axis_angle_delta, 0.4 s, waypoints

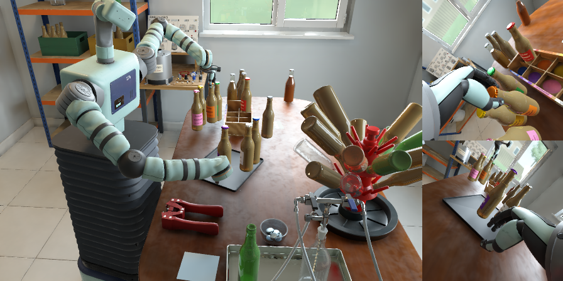R 509 -40 97, -20 24 -95, 4 97 23, 30, tips 12 18 104, 20 61 105, 5 61 106. L 270 565 240, 0 1 -100, 8 -100 -1, 21, tips 13 -21 104, 20 -53 105, 6 -56 106. Base. Camera 845 -1116 899, -28 82 -49, 95 32 0

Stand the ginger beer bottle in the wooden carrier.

right position: -0.1 -0.1 0.0; rotation: 1.00 -0.02 0.00 0.1; gripper: 3.0; thumb: 0.0 0.1 0.0; index: 0.0 -0.1 0.0; middle: 0.0 -0.1 0.0
left position: 1.1 -0.2 5.6; rotation: -0.07 -0.01 -1.00 2.6; gripper: 0.5; thumb: 0.2 -2.1 -0.7; index: -0.1 1.0 -0.3; middle: -0.1 1.1 -0.5
base: 0.0 0.0 0.0
